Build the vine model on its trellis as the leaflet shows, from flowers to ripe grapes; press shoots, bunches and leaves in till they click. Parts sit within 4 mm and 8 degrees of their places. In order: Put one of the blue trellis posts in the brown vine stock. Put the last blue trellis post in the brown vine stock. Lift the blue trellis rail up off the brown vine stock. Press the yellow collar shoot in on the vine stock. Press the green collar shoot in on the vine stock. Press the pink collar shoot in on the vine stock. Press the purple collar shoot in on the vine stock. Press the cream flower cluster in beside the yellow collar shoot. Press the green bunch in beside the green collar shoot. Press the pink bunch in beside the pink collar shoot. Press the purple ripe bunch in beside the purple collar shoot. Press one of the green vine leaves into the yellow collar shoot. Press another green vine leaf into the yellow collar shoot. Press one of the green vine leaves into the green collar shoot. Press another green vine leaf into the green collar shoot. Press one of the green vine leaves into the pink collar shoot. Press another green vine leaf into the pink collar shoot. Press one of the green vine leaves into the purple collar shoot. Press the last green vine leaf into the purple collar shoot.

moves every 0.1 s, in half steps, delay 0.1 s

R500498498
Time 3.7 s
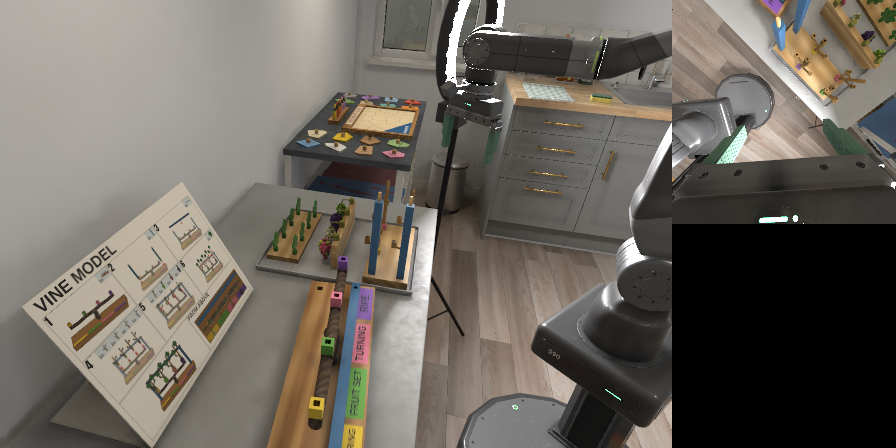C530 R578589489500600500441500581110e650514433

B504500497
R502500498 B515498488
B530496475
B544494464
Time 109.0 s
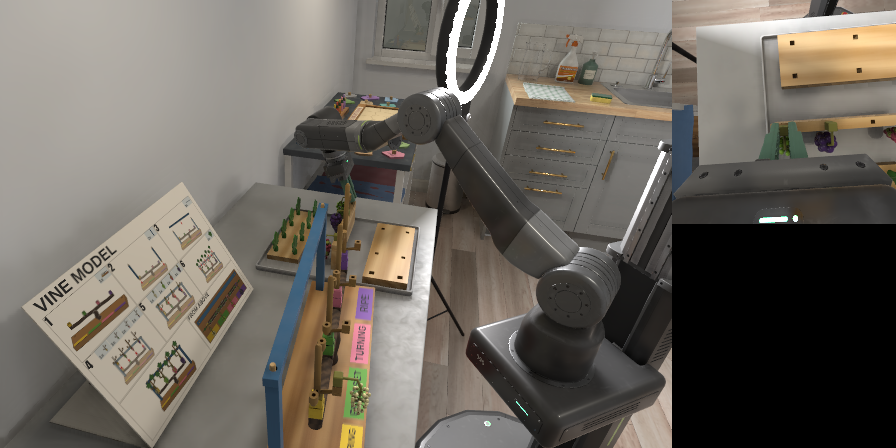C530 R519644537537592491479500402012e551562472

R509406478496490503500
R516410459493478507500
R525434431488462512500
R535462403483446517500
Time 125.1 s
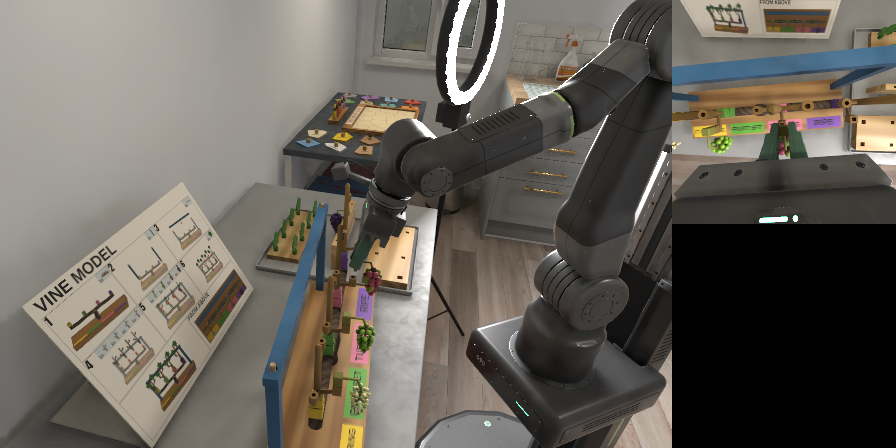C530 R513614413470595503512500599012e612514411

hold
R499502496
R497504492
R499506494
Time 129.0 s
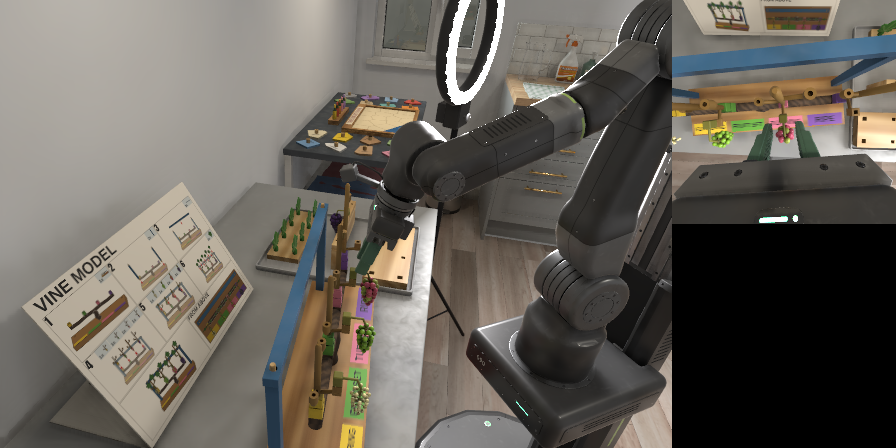C530 R520610412469595503513501599032e621514413

R548472535491530493500
R534486559484548488500
R525492579480562487500
R520498588482570487500
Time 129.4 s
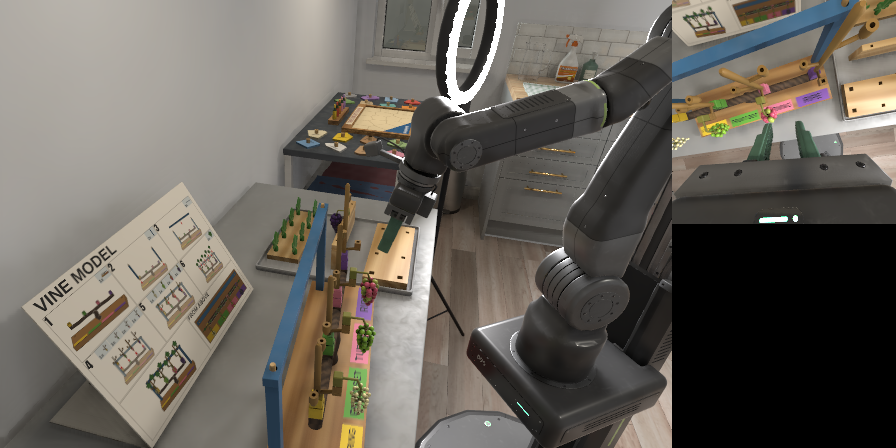C530 R528606423476597502544509589032e627514413

R519500590483572484500
R515504591485574484500
R509508592487576484500
R503512591489576484500
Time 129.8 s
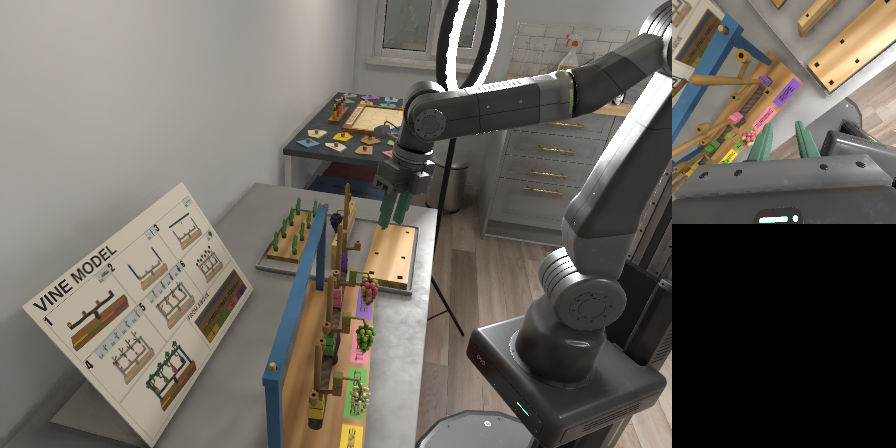C530 R532606440486599500581511558032e622514412

R496516590491576483500
R490522589495574483500
R486526587497574482500
R482530588499576482500
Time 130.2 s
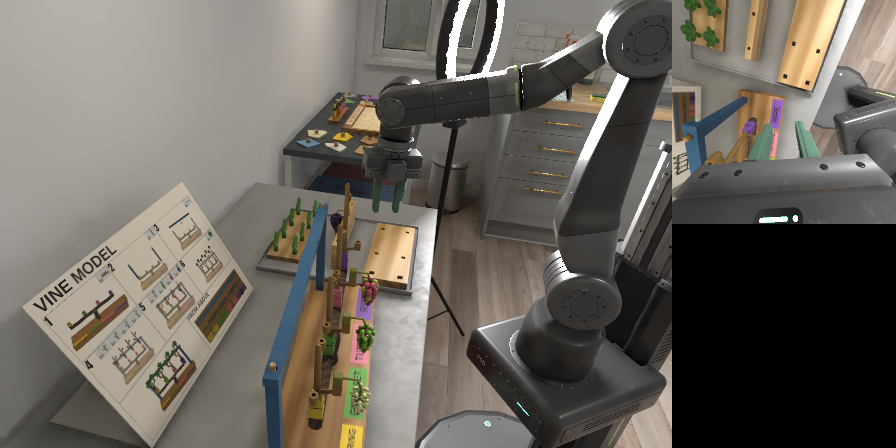C530 R530611461500600498600500499032e603515418

R480530586501576482500
R480532586503574481500
R479530584505574483500
R479530584507574483500
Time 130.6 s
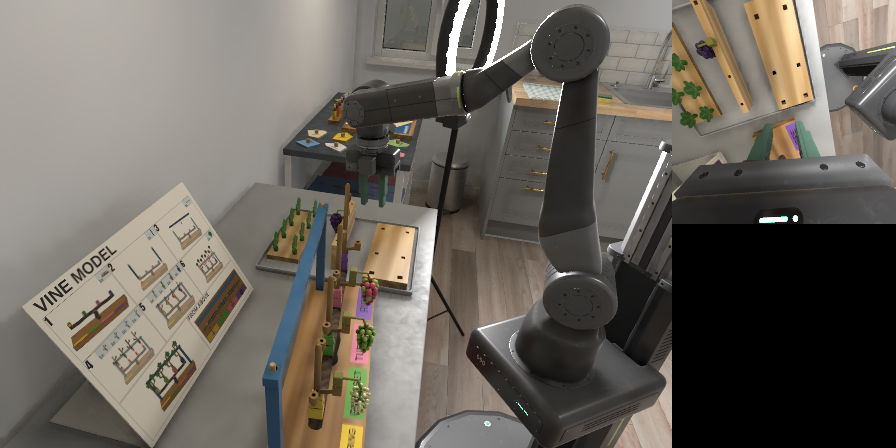C530 R526618480512599495584488446032e585521430

R479530584511572480500
R479532584513572480500
R479530584515572479500
R479528584515572481500
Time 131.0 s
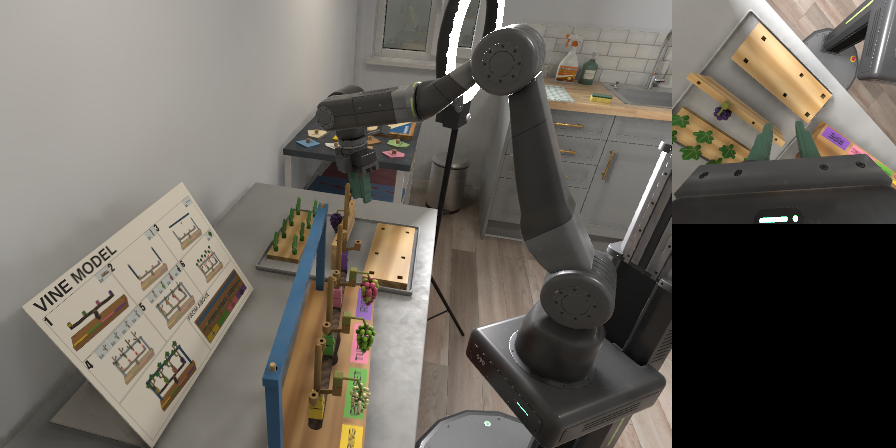C530 R521623496522597494548484414032e573528440

R479530584517570481500
R480528578519566481500
R483528570519558483500
R488536553516544487500
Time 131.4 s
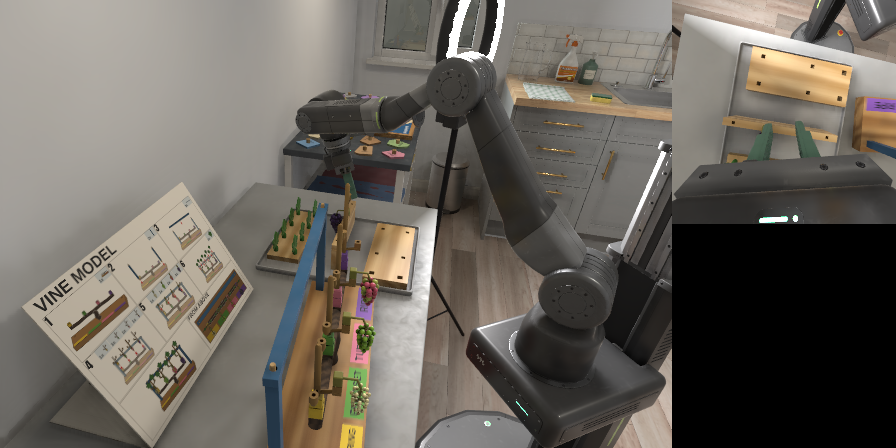C530 R516630515534594492493494400032e557545457

R494544535511530490500
R497540519507516495500
R499530506
R502514498
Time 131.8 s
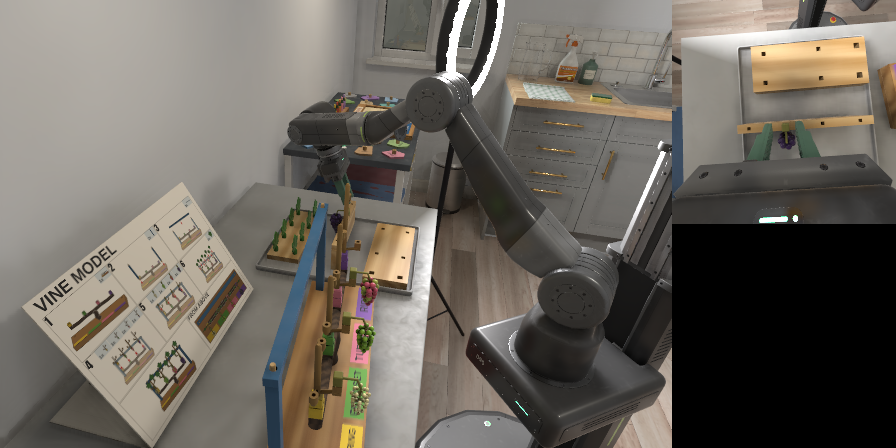C530 R515639521537592492478500402032e552552462

R502504498500500500500
hold
hold
R502516498
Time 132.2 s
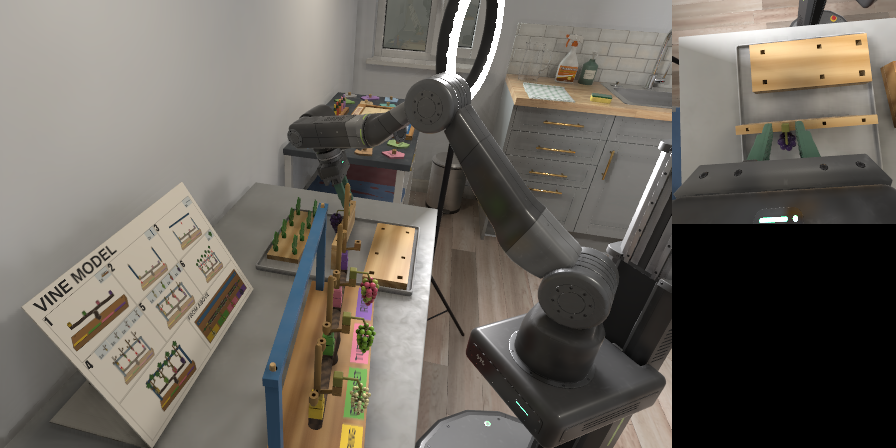C530 R515640521537592491478500402032e552553462

R503532495500502502500
R503536495
R502526498
R502514500
